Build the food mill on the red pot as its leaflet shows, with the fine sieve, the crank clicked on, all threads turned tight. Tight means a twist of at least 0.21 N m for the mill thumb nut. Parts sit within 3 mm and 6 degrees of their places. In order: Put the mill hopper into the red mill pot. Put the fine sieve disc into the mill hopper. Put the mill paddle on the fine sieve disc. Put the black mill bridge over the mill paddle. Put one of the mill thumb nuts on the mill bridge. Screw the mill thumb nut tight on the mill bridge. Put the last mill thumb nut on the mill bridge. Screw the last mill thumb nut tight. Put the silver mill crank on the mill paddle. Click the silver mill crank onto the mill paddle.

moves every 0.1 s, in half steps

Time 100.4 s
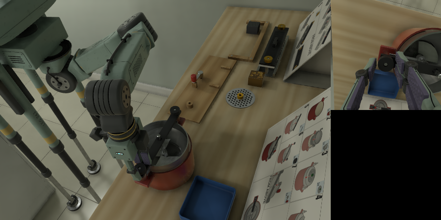C545 R464644339501600500515500599037e466602428

R500500500500390500500e502504500
R500500500500390500500
R500500500500390500500
R500500500500396500482
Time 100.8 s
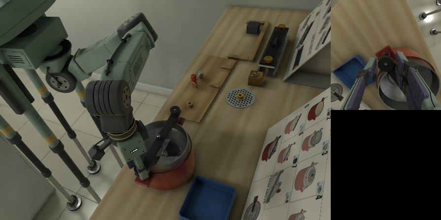C545 R463644339500600500441500581037e466601428

R500500500500430500500
R500500500500468500500
hold
hold
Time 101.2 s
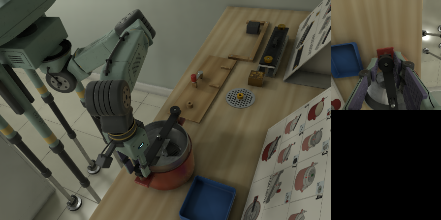C545 R464644339500600500418500558029e465599428

R500500502500500500500
hold
hold
hold
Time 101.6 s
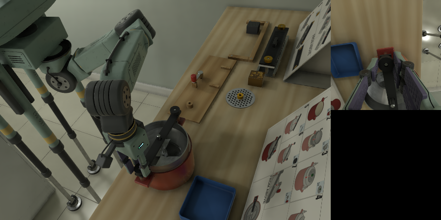C545 R464644339500600500418500558028e465599428

R500500502500546500500
R500500502500592500500
R500500502500616500500e514532495
R500500502500618500500
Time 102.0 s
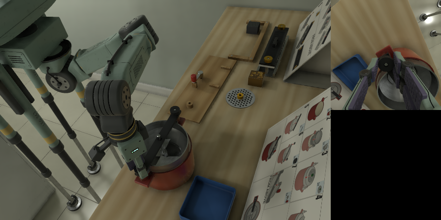C545 R463644339500600500456500590028e467604427

R500500502500618500500e510526494
R500500502500618500500
R500500502500618500500e508524494
R502500502500618500500
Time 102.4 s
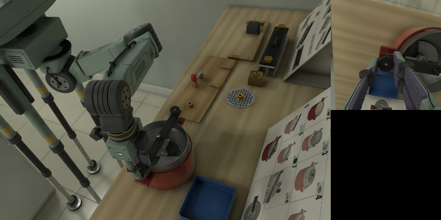C545 R463644339500600500536500593028e469609426

R502500502500618500500e506522492
R502500500500616500500e500500500
R502500500500614500500e498494502
R502500500500616500500
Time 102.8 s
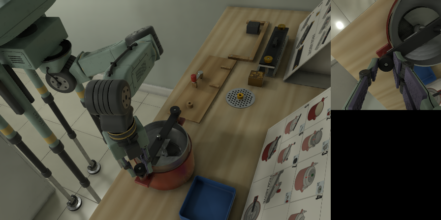C545 R463644339500600500593500538028e470611425

R502500500500618500500e502504498
R502500500500616500500e498492502
R500500500500614500500
R500500500500616500500e500500498
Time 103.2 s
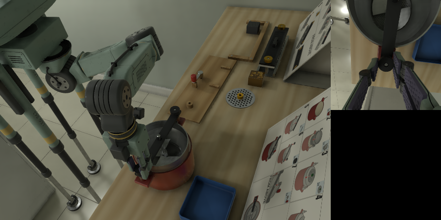C545 R463644340500600500590500457028e470612425

R500500500500616500500e498492502
R500500500500616500500
R500500500500618500500e500502498
R500500500500616500500e498490502
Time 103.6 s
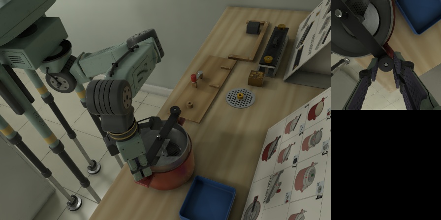C545 R464644340500600500531500405028e470612425

R500500500500618500500
R500500500500618500500e498496496
R498500500500616500500e498494502
R498500500500616498500e500500498
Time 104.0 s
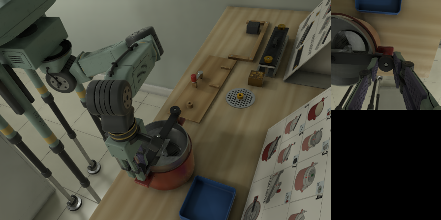C545 R464645339500600500452500412029e470611425

R500500500500618500500
R500500500502614500500e498496500
R500500502500588500500
R500500502500558500500e498490504
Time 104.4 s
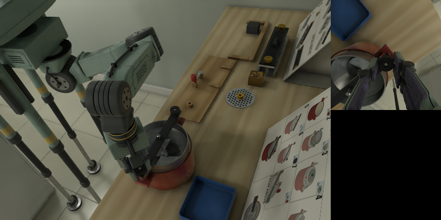C545 R464645339500600500406501467029e470611425

R500500500500528500500
hold
hold
R500498500500502500510
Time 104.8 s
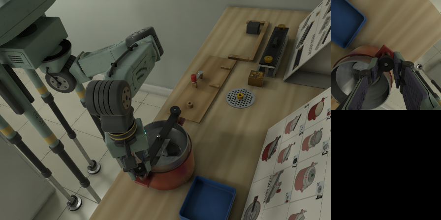C545 R464645339500600500403500477028e470611425

R500498500500502500509
R500498500
hold
hold
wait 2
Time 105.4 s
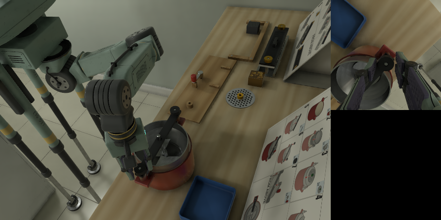C545 R464644339500600500402500478037e470611425

R502472506494494500500
R504446512486486499500
R505442520478476501500
R507456524474472503500e507490566
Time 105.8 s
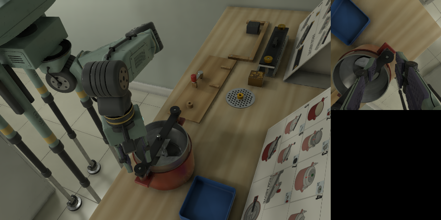C545 R464636341501600491405498470037e470609430

R511470530474470503500
R511476536474472503500
R512486545474472503500
R514492549472472505500
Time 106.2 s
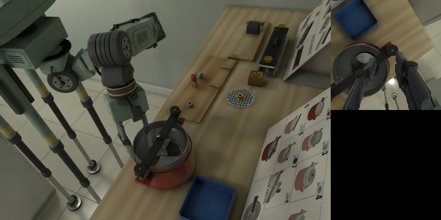C545 R466631349503596473413489452037e472611447

R516496555472472505500e502532600
R518498559472472505500e496536602
R518498561474472503500e490538600
R518500561474472503500e486546598
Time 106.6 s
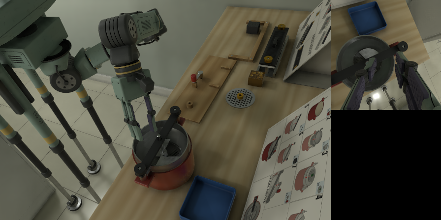C545 R469630360508589455424476439037e471618468

R518498561474472503500e480546593
R518498561472472505500e474552591
R520498561472472503500e470558587
R519500563472472503500e465560583
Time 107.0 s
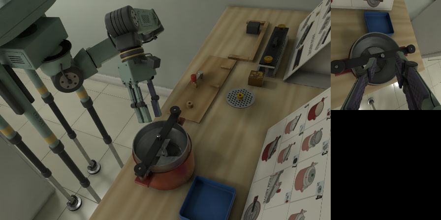C545 R473630373517579441438462431037e466629487

R517500563472474501500e459562580
R519500563472474501500e453564578
R519498565474474501500
R521500569476472503500
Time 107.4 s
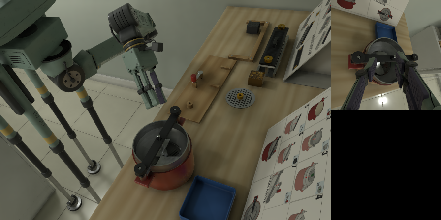C545 R477630386529566431452447430037e457642502

R523498577484468507500
R524500587490464512500e442526558
R526502591493462514500e440512556
R526506591493462514500e440514550
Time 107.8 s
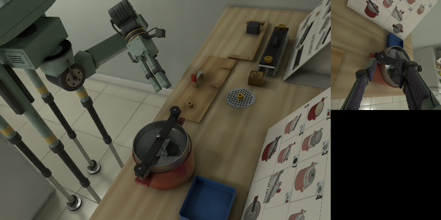C545 R482630403542561433473438426037e445649514

R524512589494464512500e442518540
R524516589494464512500e440526540
R524522589492462512500e438532535
R525526585492464512500e441532530
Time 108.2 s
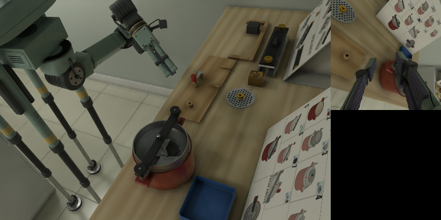C545 R486633422553561442498432427037e433655522

R524530587492462510500e439534526
R522530587490464510500e439538522
R524532587488462509500e439542518
R524532587488464509500e446536510
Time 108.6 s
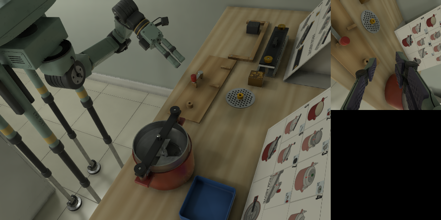C545 R491639439563561452521427435037e420663526

R523532583491464514500e456522510
R521530581495466518500e466504511
R521528579495466522500
R519528573495470524500
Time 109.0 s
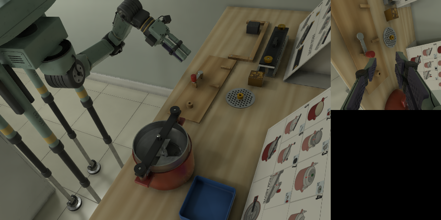C545 R496645456566566464544427447037e412666528

R519528573491472526500
R515524565489476526500
R508516542491484518500
R503506516
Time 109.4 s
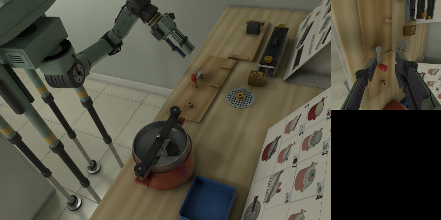C545 R499650469560574469563433461037e410666529

hold
hold
hold
R512510493507500512500e526464501
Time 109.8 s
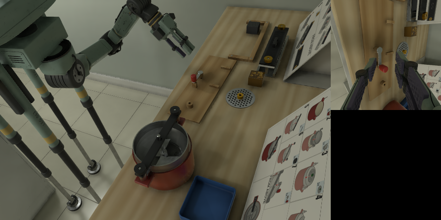C545 R499650469559574470564433461037e410666529

R525522485517498527500e552434500
R531526481521498533500e570422491
R531528483523498533500e573424483
R529526483521500531500e563420481
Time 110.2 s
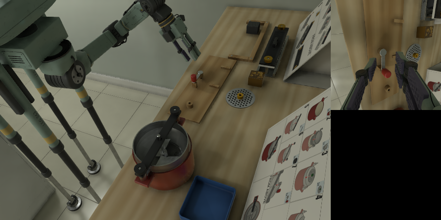C545 R504655466543588481576453454037e422652528

R529526483521500531500
R527526485521498533500e553402472
R523530487521498533500e547402468
R516532493523498531500e546410462
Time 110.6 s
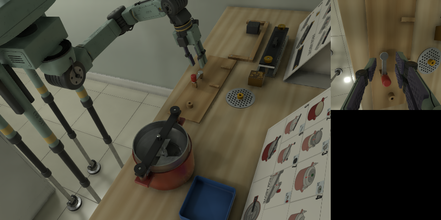C545 R510661463521598494584479450037e434633522

R510536492521500529500e544436460
R506542496515500523500e533466469
R502544498509500514500e523498483
R500538500e508510496
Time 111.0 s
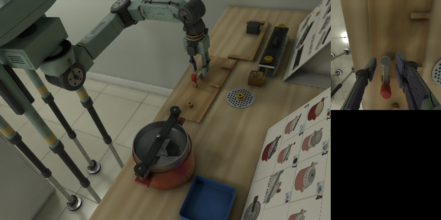C545 R511669462504600506586499449037e441625516

R500524500500500502463
R500512502
R500506500
hold
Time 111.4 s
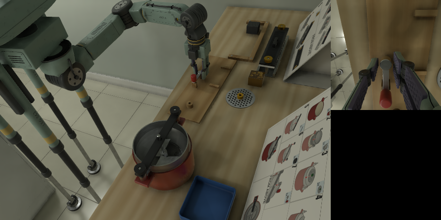C545 R511673462503600506586500449025e441627516

hold
hold
hold
hold
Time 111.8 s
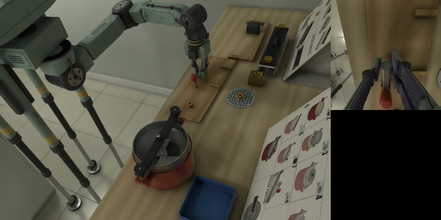C545 R511673462503600506586500449020e441627516

R500478500
R500454500e494456494
R498422496e493428486
R495406486500498500500e495430482
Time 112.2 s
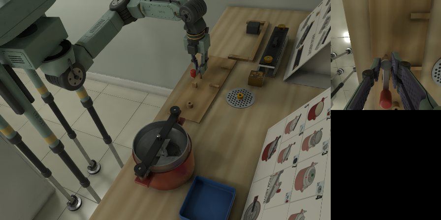C545 R511664462503600506586500449020e441619514

R485404463e505442474
R474414439500498500500e511448468
R465436419e518454463
R462450406500498500500
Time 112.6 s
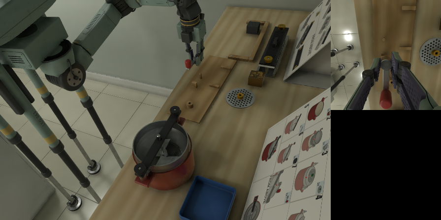C545 R507647451504600506587500450020e442608509

R460460402500496502500
R458462400
R458462400
R458462400
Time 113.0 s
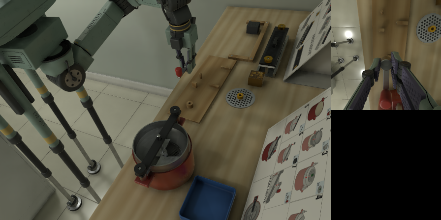C545 R498639430503600506588500452020e448603499

R458466400498498500500
R458470400e525466437
R456476396500498502500e523464431
R458484398500498502500e529480427
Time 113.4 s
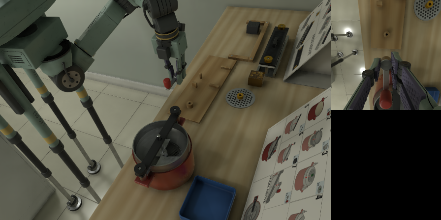C545 R490633410503600506588500453020e454596486

R456492394
R456498394498498500500e539506422
R456498396e540512416
R456500396498498500500e530506413
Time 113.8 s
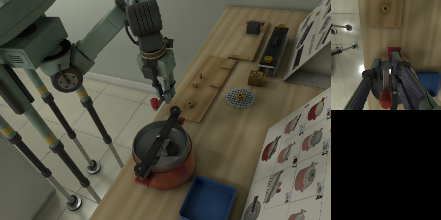C545 R481632389503600506589501454020e461596469

R456502394498498500500e516492409
R456504396500496500500e512492410
R458512400e522518407
R464522412498498500500
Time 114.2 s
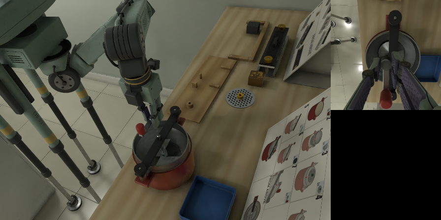C545 R472633367502600507590501456020e465596450

R478520447
hold
hold
hold
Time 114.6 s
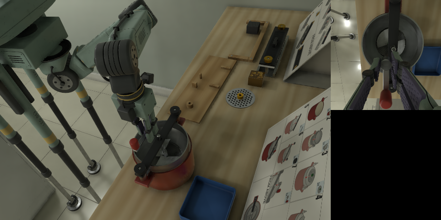C545 R469635361502600506590500456020e466598444

hold
hold
R523504513
R541510522
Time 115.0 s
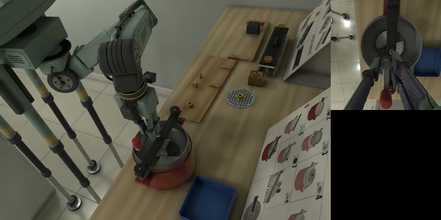C545 R472636362502600506590500456020e467599445

R537518520
R516520509500502500500
R502520502
R500518500
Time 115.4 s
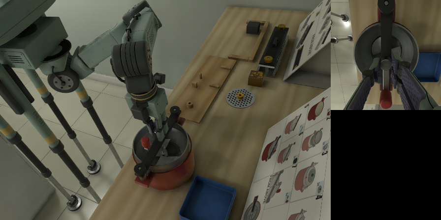C545 R475640364502600506590501456020e468602447

R500516500
R500516500502500500511
hold
R500506500500500500500
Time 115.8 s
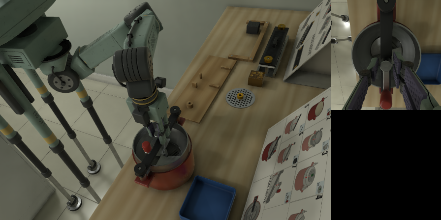C545 R476642364502600507590501456031e469603447

R500502500
hold
hold
R498480498494500502500e496492510
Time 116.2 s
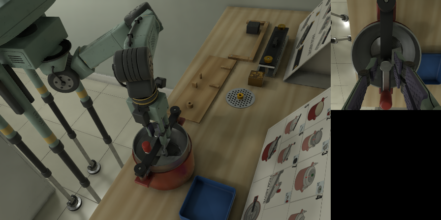C545 R476642364502600506590501456031e469603448

R498462496488500506500e493490516
R500466498490500504500
R502486500496500502469
R500500500
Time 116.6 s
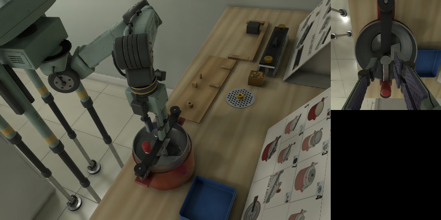C545 R476637364500600500590500456031e468602449

hold
R500504500
R500504500
R500508500
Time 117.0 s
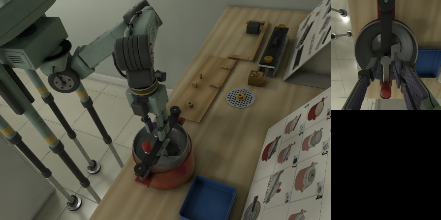C545 R475638364500600500590500455029e468602450

R500512500
R500518500
R500520500
R500528500
